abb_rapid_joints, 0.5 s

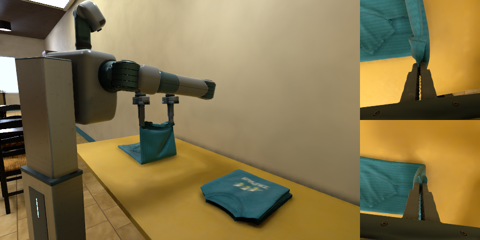R joints 83 28 -82 101 -95 101 93, 590 -125 1041, -3 -9 -100, -34 -94 9, 5. L joints 87 11 -89 126 -93 88 95, 380 -50 1045, -3 -8 -100, -34 -94 8, 4. Torso joints 800. Base. Camera -507 -820 1293, 85 49 -18, 50 -87 3
T_ROB_R: MoveAbsJ [82.8,27.9,-81.9,101.3,-95.4,101.1,92.6], vmax, fine, tool0;
T_ROB_R: g_MoveTo 5.0;
T_ROB_L: MoveAbsJ [86.7,11.0,-88.7,126.2,-92.7,87.7,94.9], vmax, fine, tool0;
T_ROB_L: g_MoveTo 4.5;
Set_torso [799.6];
Set_base [0.0,0.0,0.0];

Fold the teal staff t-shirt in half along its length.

T_ROB_R: MoveAbsJ [82.7,28.5,-81.7,101.9,-95.4,100.9,92.6], vmax, fine, tool0;
T_ROB_R: g_MoveTo 0.0;
T_ROB_L: MoveAbsJ [86.8,10.6,-88.7,126.1,-92.6,87.7,95.2], vmax, fine, tool0;
T_ROB_L: g_MoveTo 0.0;
Set_base [44.3,117.9,0.0];
